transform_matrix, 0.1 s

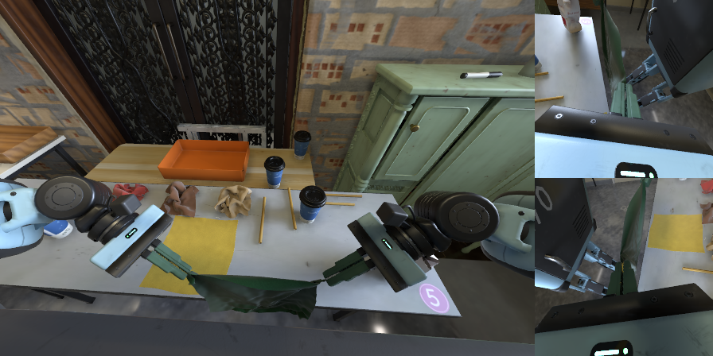R 267 -106 280, -30 76 -57, 93 37 0, 2. L 264 166 278, -31 -76 -58, -93 38 0, 2. Base. Head 3 45. Camera 161 4 629, 71 4 -71, 5 -100 0
right matrix: -0.209 0.931 -0.300 0.267 0.532 0.365 0.764 -0.106 0.821 0.000 -0.571 0.280; gripper: 0.002
left matrix: -0.216 -0.926 -0.310 0.264 -0.534 0.378 -0.756 0.166 0.817 0.002 -0.576 0.278; gripper: 0.002
base: 0.000 0.000 0.000
head: 0.054 0.786

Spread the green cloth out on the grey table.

right matrix: -0.210 0.931 -0.299 0.266 0.533 0.365 0.763 -0.106 0.820 0.001 -0.573 0.264; gripper: 0.005
left matrix: -0.218 -0.926 -0.310 0.262 -0.535 0.378 -0.755 0.166 0.816 0.001 -0.578 0.263; gripper: 0.004
